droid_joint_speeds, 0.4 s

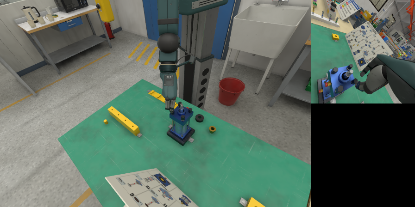R joints -54 60 101 -18 0, 388 474 207, 0 0 -100, 59 81 0, 10, tips 16 29 124, 15 64 125, 7 44 74. Torso joints 937. Base. Camera 581 817 645, -24 -65 -72, -89 45 -11

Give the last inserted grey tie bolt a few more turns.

[0.00, -0.07, 0.04, 0.03, 0.00, 0.90, 0.000, 0.000, 0.000, 0.000, 0.000, 0.000, 0.000, 0.000, 0.000, 0.000, 0.000, 0.000, 0.000]
